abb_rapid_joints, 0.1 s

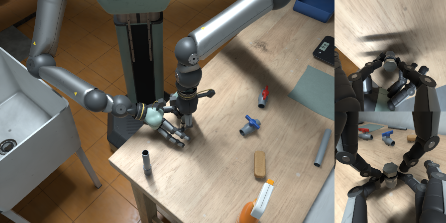R joints 37 24 -56 95 -42 -2 127, 507 140 52, 11 91 -39, 99 -10 4, 21, tips 0 -19 144, 23 78 145, 0 19 146, -23 78 145. L joints 105 29 -115 105 -70 8 -9, 509 143 79, 0 0 -100, 99 11 0, 34, tips 0 27 145, 23 -102 130, 0 -25 146, -23 -102 130. Torso joints 777. Camera 1068 32 940, -57 5 -82, 9 100 0
T_ROB_R: MoveAbsJ [37.0,24.4,-55.9,94.8,-42.4,-1.8,127.0], vmax, fine, tool0;
T_ROB_R: g_MoveTo 21.2;
T_ROB_R: Set_thumb [0.0,-19.4,144.1];
T_ROB_R: Set_index [23.0,77.8,145.3];
T_ROB_R: Set_middle [0.0,19.5,145.7];
T_ROB_R: Set_ring [-23.0,78.0,145.2];
T_ROB_L: MoveAbsJ [105.2,29.3,-114.9,105.0,-70.0,8.3,-9.3], vmax, fine, tool0;
T_ROB_L: g_MoveTo 34.0;
T_ROB_L: Set_thumb [0.0,26.6,144.7];
T_ROB_L: Set_index [23.0,-101.6,130.0];
T_ROB_L: Set_middle [0.0,-25.1,146.2];
T_ROB_L: Set_ring [-23.0,-101.9,129.7];
Set_torso [776.6];

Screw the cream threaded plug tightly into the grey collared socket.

T_ROB_R: g_MoveTo 6.3;
T_ROB_R: Set_thumb [0.0,6.9,130.9];
T_ROB_R: Set_index [23.0,77.7,145.4];
T_ROB_R: Set_middle [0.0,-21.4,121.7];
T_ROB_R: Set_ring [-23.0,77.9,145.3];
T_ROB_L: MoveAbsJ [105.2,29.2,-114.9,104.9,-69.9,8.4,-9.8], vmax, fine, tool0;
T_ROB_L: g_MoveTo 25.2;
T_ROB_L: Set_thumb [0.0,21.7,144.7];
T_ROB_L: Set_index [23.0,-102.4,129.1];
T_ROB_L: Set_middle [0.0,-21.1,146.2];
T_ROB_L: Set_ring [-23.0,-102.4,129.1];
